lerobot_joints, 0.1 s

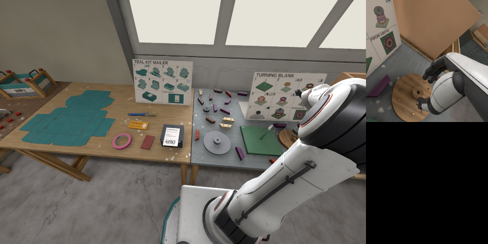R joints 40 13 105 -55 52 63, 465 -454 77, 0 0 -100, -1 -100 0, 56, tips 21 28 177, 34 105 178, 9 105 178, -14 57 94, -30 55 84. Torso joints 410. Base. Camera 18 162 634, 65 6 -76, 9 -100 0
{"j1.pos": 39.8, "j2.pos": 13.1, "j3.pos": 104.9, "j4.pos": -55.4, "j5.pos": 51.8, "j6.pos": 63.0, "grip.pos": 41, "thumb_x.pos": 21.5, "thumb_y.pos": 27.7, "thumb_z.pos": 176.7, "index_x.pos": 33.5, "index_y.pos": 104.7, "index_z.pos": 178.1, "middle_x.pos": 8.7, "middle_y.pos": 105.1, "middle_z.pos": 177.9, "ring_x.pos": -14.4, "ring_y.pos": 56.7, "ring_z.pos": 94.0, "little_x.pos": -30.3, "little_y.pos": 55.2, "little_z.pos": 84.4, "t1.pos": 410.2, "forward.pos": 0.0, "left.pos": 0.0, "turn_left.pos": 0.0}

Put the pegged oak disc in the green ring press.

{"j1.pos": 39.3, "j2.pos": 13.2, "j3.pos": 105.7, "j4.pos": -55.9, "j5.pos": 51.4, "j6.pos": 64.4, "grip.pos": 41, "thumb_x.pos": 21.7, "thumb_y.pos": 27.7, "thumb_z.pos": 176.6, "index_x.pos": 33.6, "index_y.pos": 105.4, "index_z.pos": 178.1, "middle_x.pos": 8.7, "middle_y.pos": 105.6, "middle_z.pos": 178.0, "ring_x.pos": -14.5, "ring_y.pos": 56.8, "ring_z.pos": 94.0, "little_x.pos": -29.9, "little_y.pos": 55.2, "little_z.pos": 84.4, "t1.pos": 410.2, "forward.pos": 0.0, "left.pos": 0.0, "turn_left.pos": 0.0}
